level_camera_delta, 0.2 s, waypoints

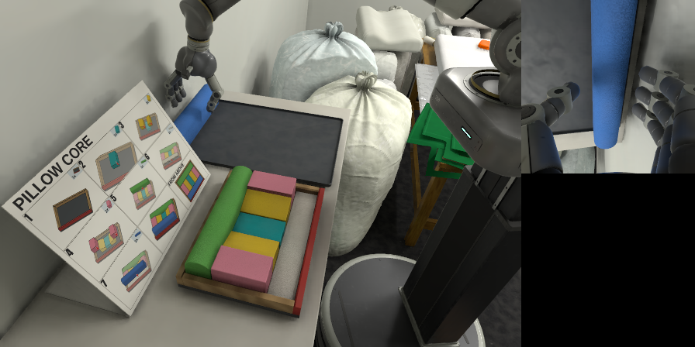R -193 570 971, -17 98 5, -95 -17 26, 79, tips 0 -53 176, 30 50 178, 0 50 178, -30 50 178. Base. Camera 1572, 1 66 75, 100 -2 0

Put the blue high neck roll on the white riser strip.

R492538502500499501469t500517500i500482500m500482500r500482500 B500500500
